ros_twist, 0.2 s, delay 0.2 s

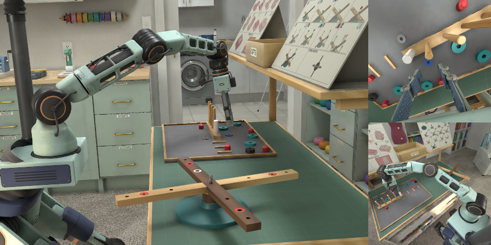R 636 352 818, 17 -3 -99, 21 98 0, 47. Base. Camera 336 -1324 1204, 7 97 -22, 100 -8 -4

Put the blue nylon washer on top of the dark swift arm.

twist: {linear: {x: -0.001, y: -0.001, z: -0.048}, angular: {x: 0.00, y: 0.00, z: 0.00}}
gripper: {position: 0.047}
cmd_vel: {linear: {x: 0.000, y: 0.000}, angular: {z: 0.00}}
